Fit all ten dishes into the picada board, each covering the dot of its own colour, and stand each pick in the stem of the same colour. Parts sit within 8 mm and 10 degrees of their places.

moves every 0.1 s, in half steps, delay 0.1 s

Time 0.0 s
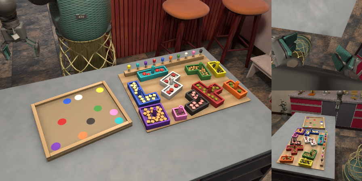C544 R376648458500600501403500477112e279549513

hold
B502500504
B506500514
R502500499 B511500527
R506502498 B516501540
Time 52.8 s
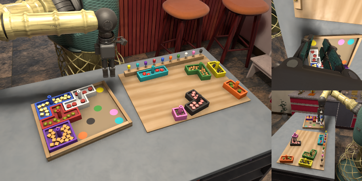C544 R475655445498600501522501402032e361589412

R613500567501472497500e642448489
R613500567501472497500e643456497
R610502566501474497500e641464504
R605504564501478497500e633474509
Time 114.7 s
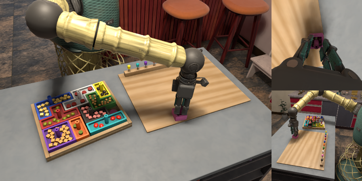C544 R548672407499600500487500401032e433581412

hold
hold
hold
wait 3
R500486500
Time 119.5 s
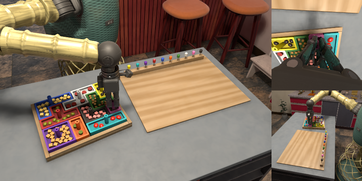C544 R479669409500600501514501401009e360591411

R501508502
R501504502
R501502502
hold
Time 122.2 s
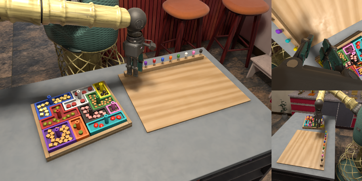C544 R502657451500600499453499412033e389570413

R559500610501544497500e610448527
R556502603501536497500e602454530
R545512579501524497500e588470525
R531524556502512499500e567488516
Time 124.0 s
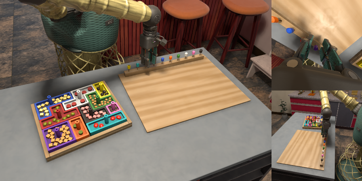C544 R516668479501600499427499432033e425559420

R499510498501500502500
hold
hold
R501500502500500500474
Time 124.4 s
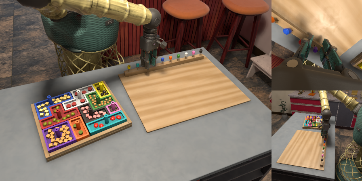C544 R516670478500600499427499432033e426561419

hold
hold
hold
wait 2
R500486500
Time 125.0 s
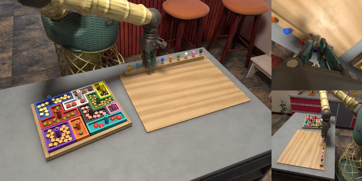C544 R516670478500600499427499432014e426561419

R500470500
R500448500e477482507
R499432498e469478508
R491430488e459480506
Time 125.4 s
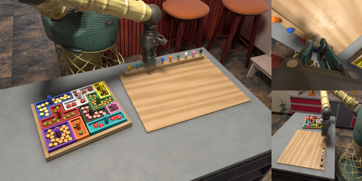C544 R516664478500600499427499432014e423558420

R481438475e446486500
R464452452e423502490
R446462429e401516484
R432472411e384528480
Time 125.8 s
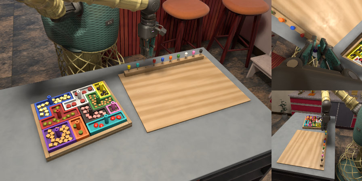C544 R512651473500600499427499432014e411556420

R425480403e379538482
R421490398e378548486
R422496397e382554491
R422498397e388558495
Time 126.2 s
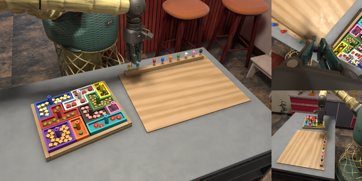C544 R497646453501600500427500432014e385564416

R422500397e397560500
R420502396499500503500e403562504
R420500396e407562509
R422500397e412562511
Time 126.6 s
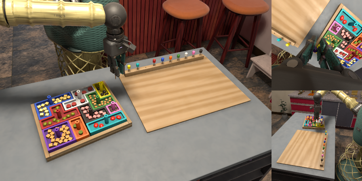C544 R480646431500600500427500432014e361578416

R422500397e423562513
R422500397e431560515
R422502396499502503500e439556516
R420502396e444556516
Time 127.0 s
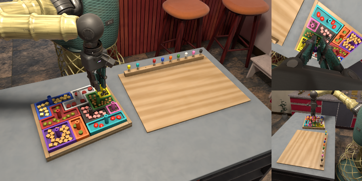C544 R464646409500600501427501431014e344592418

R422502397
R423506399
R427510404499500503500
R437512418
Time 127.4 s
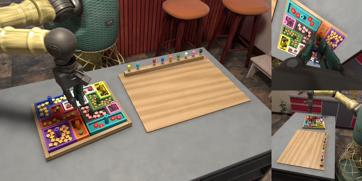C544 R447647387500600501427501432014e333603422

R451514436
R468516459
R484516476
R496510491
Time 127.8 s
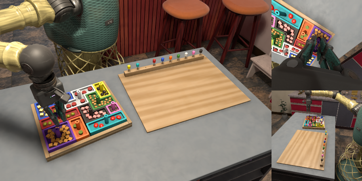C544 R436650373500600502427501432014e329608424

R501504497
hold
R501498504
hold
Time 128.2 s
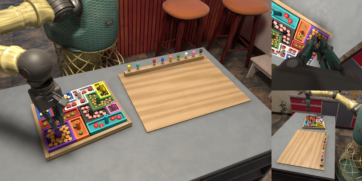C544 R435652371499600501427500432014e329609424

R501498502
hold
hold
hold
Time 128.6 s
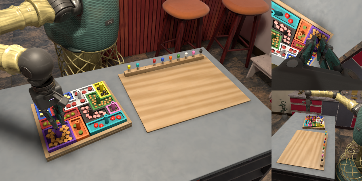C544 R435652371499600501427500432014e329609424

hold
hold
hold
hold
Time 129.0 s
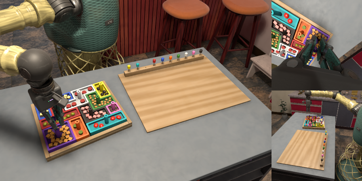C544 R435652371499600501427500432014e329609424

hold
R503498503
hold
hold
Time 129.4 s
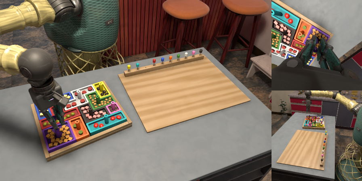C544 R435652371499600501427500432014e329609424

hold
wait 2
R498500501498500501500
R496502500496500500500
R494502500
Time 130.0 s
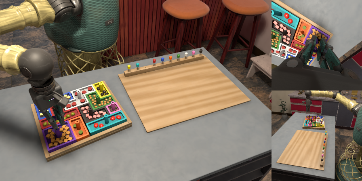C544 R435652371499600500427499432014e329609424

R496504501497500499500
R499506503
R501508502
R501510502
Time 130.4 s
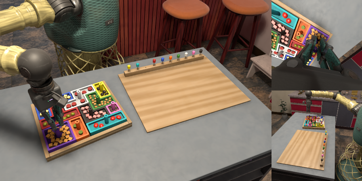C544 R434653371500600498427499432014e327611424

R501510502
R501510502
R501508502
R501508502
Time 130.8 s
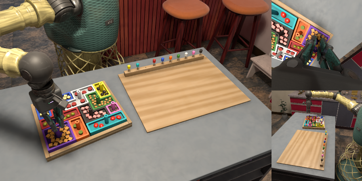C544 R434656371500600498427499432014e327611424

R501510502
R501510502
R501508502
R501508502
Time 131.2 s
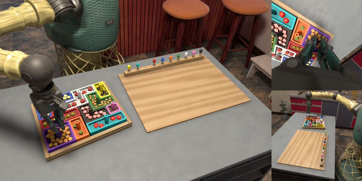C544 R434658371500600498427499432014e327612425

R500508500
R500506500
hold
R501500502
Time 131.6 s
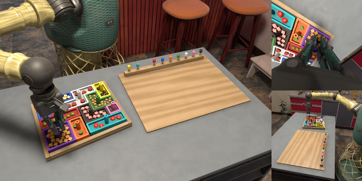C544 R434660371500600498427499432014e327612425

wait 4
R500500500
hold
hold
hold
R501500502500500500518
hold
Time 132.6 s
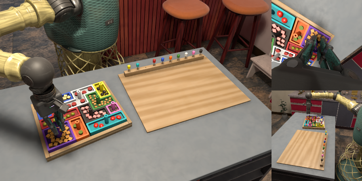C544 R434660371500600498427499432014e327613425

hold
hold
hold
hold
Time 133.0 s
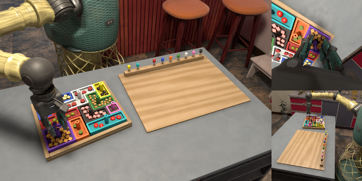C544 R434660371500600499427499432032e327613425

hold
hold
R501496502
R501484502
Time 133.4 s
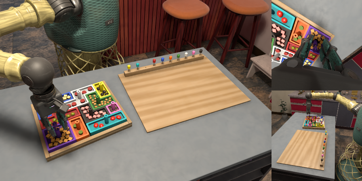C544 R434660371500600499427499432032e327613425

R503468501
R507444506
R514428514
R527438530
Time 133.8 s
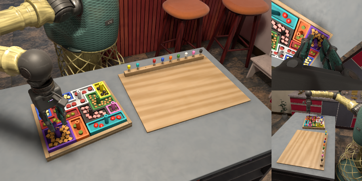C544 R435651372500600498427499432032e327611424

R543462548
R562482568501502502500e527470487
R577494585
R590500595501504502500
